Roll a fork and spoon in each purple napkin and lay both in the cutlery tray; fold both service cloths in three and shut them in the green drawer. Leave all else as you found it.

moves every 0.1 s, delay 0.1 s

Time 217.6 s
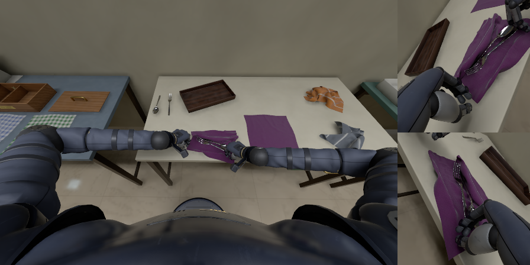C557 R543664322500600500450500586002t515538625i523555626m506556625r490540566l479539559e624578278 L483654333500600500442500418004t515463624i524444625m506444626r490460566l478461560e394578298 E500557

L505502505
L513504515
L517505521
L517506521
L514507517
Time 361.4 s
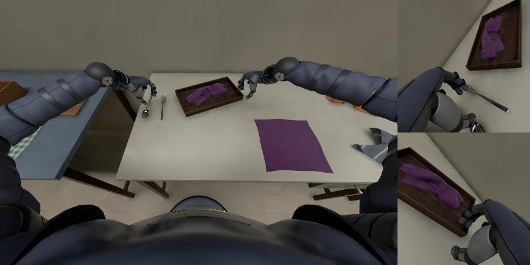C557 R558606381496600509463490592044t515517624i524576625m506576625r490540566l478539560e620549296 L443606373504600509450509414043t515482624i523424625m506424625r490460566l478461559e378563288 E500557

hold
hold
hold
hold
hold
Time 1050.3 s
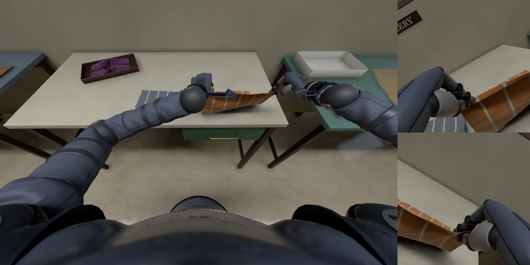C557 R582590365478589540494458591000t514543624i526547625m506551626r490543556l478542551e638557256 L513590364522589541496542410000t515455624i526454624m507450627r490457556l478458551e426587311 E500557

R499459499492498501500 L500460500491502499500e509475514
R499456497494498501500 L500457498494501499500e510474513
R499453495494498501500 L500452495495501499500e508466514
R500451494494499501500 L499451493495501500500e503456514
R500451493495499500500 L500452492494501500500e499449512
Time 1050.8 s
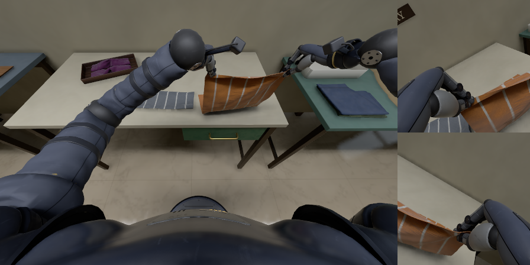C557 R582567363474594524491473596000t514543624i526547625m506551626r490543556l478542551e636554263 L513567363525593525494527404000t515455624i526454624m507450627r490457556l478458551e431572319 E500557

R500453491495499500500 L500454490494501499500e499451508
R500458489494499501500 L499458489495501499500e498457504
R500465488494499501500e497494510 L500464489495502499500e500464502
R500474488494498500500 L500473488494502499500
R501482488494498500500 L500483487494501499500e499479499
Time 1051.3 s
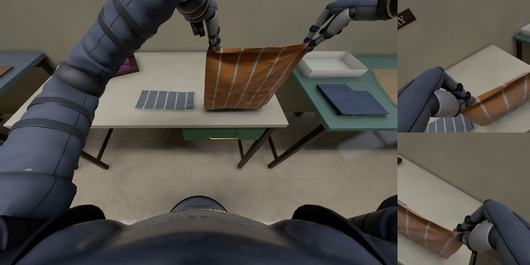C557 R582544358472595514489483598000t514543624i526547625m506551626r490543556l478542551e633549272 L513544358527595515492517402000t516455624i526454624m507450627r490457556l478458551e431547322 E500557

R500489487494499500500 L500490487494501500500e496480498
R500493485494499499500 L500493485495502501500e495480497
R500495482495498499500e502493497 L501495481495502501500e495482497
R500496479495498499500e503492492 L500496479494501501500e496483497
R501497477494499499500e504492491 L500497478494502501500e494482496
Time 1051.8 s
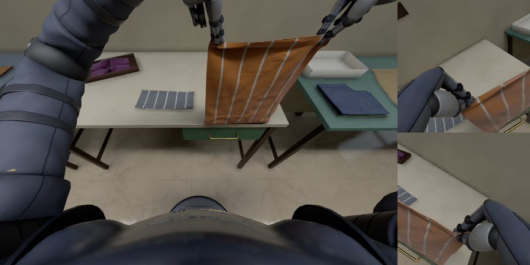C557 R582537349473596503486494599000t514543624i526547625m506551626r490543556l478542551e632546274 L513537349527596504489507401000t516455624i526454624m507450627r490457556l478458551e430536321 E500557

R501499482495499499500 L500498482495502500500e494486496
R500499492 L500500491e497494498
L500500499499500500500
R500500501499500500500 L500500501
R500500500
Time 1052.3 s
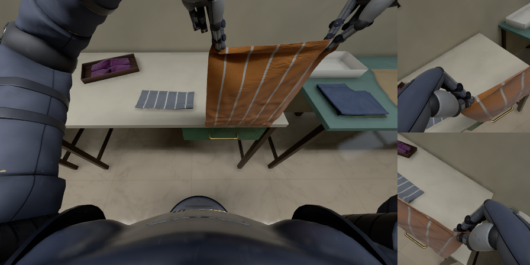C557 R582536342474597496485500599000t514543624i526548625m506551626r490543556l478542551e634544272 L513536341526597497488500401000t516455624i526454624m507450627r490457556l478458551e428530320 E500557

hold
hold
hold
L499499499
hold
